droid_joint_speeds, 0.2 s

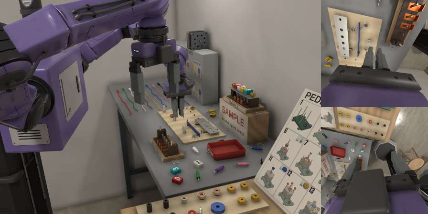R joints 155 54 53 110 87 121 -126, 410 -246 313, 1 0 -100, -76 -65 0, 94. L joints 124 42 53 111 86 83 -39, 466 167 96, 0 -1 -100, -95 -30 0, 13. Torso joints 698. Base. Camera 441 -968 545, -3 94 -35, 100 1 -6

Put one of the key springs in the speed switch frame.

[0.01, 0.01, 0.00, 0.01, 0.00, 0.00, 0.00, 0.00, -0.13, 0.15, -0.16, -0.13, -0.10, -0.14, -0.20, 0.86, 0.000, 0.000, 0.000, 0.00]
